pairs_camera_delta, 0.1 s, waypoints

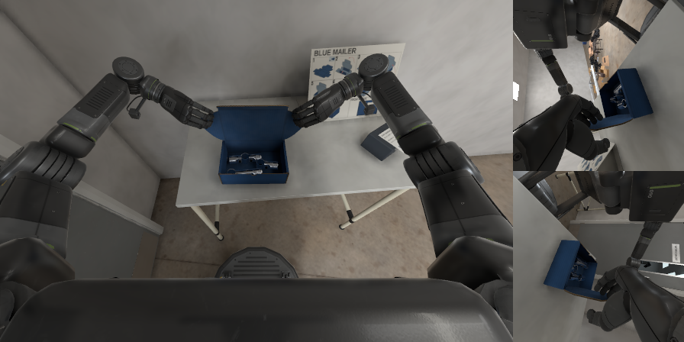R 155 -184 590, -64 2 77, -51 73 -45, 36, tips 15 22 124, 21 72 125, 4 72 125, -13 73 121, -27 75 109. L -178 -179 587, 62 -1 79, -56 -71 43, 36, tips 15 -22 125, 21 -72 126, 4 -72 125, -12 -73 121, -28 -75 109. Base. Head 0 55. Camera 589, 0 -54 -84

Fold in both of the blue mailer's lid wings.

R: position x=-1 y=+0 z=+0 grip=-9 thumb thumb_x=+0 thumb_y=+5 thumb_z=+0 index index_x=+0 index_y=-4 index_z=+0 middle middle_x=+0 middle_y=-4 middle_z=+0 ring ring_x=+0 ring_y=-4 ring_z=+0 little little_x=+0 little_y=-4 little_z=+0 | L: position x=+0 y=+0 z=+0 grip=-13 thumb thumb_x=+0 thumb_y=-7 thumb_z=+0 index index_x=+0 index_y=+7 index_z=+0 middle middle_x=+0 middle_y=+5 middle_z=+0 ring ring_x=+0 ring_y=+5 ring_z=+0 little little_x=+0 little_y=+4 little_z=+0 | base forward=+0 left=+0 turn_left=+0.0 | head pan=-0.1 tilt=-0.2
